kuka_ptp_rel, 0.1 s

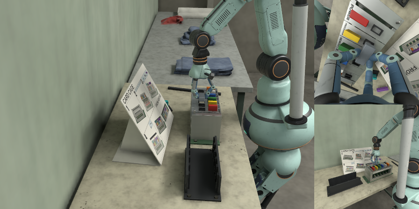R joints -20 2 127 2 46 19, 303 132 1021, -7 5 -100, 100 0 -7, 17, tips 0 -23 145, 5 12 140, -5 12 139. Torso joints 284. Base. Camera 378 1618 1668, 7 -90 -42, -100 -8 1

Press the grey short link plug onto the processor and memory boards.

PTP_REL {A1 0.02, A2 0.54, A3 0.18, A4 0.05, A5 -0.71, A6 -0.08}
GRIP(37.8)
